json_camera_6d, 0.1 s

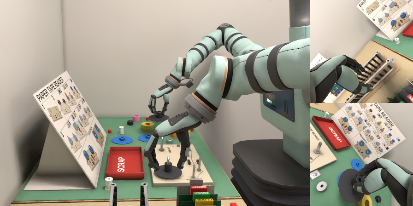R 17 37 1193, -3 97 25, -97 4 -25, 15, tips 12 25 105, 18 53 106, 4 52 105. L 27 120 604, -3 97 25, 100 1 9, 35, tips 12 -15 105, 18 -63 105, 4 -63 105. Base. Camera 438, 3 -97 -25
{"right": {"position": [0.017, 0.037, 1.193], "rotation": [0.253, 0.249, -0.935, -0.967, 0.039, -0.252], "gripper": 0.015, "thumb": [0.012, 0.025, 0.105], "index": [0.018, 0.053, 0.106], "middle": [0.004, 0.052, 0.105]}, "left": {"position": [0.027, 0.120, 0.604], "rotation": [-0.083, -0.249, 0.965, 0.996, 0.010, 0.088], "gripper": 0.035, "thumb": [0.012, -0.015, 0.105], "index": [0.018, -0.063, 0.105], "middle": [0.004, -0.063, 0.105]}, "base": [0.000, 0.000, 0.000]}

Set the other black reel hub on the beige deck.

{"right": {"position": [0.015, 0.046, 1.144], "rotation": [0.433, 0.229, -0.872, -0.901, 0.077, -0.427], "gripper": 0.001, "thumb": [0.013, 0.038, 0.101], "index": [0.018, 0.043, 0.103], "middle": [0.004, 0.049, 0.103]}, "left": {"position": [0.027, 0.120, 0.605], "rotation": [-0.083, -0.250, 0.965, 0.996, 0.010, 0.088], "gripper": 0.035, "thumb": [0.012, -0.015, 0.105], "index": [0.018, -0.063, 0.106], "middle": [0.004, -0.064, 0.105]}, "base": [0.000, 0.000, 0.000]}
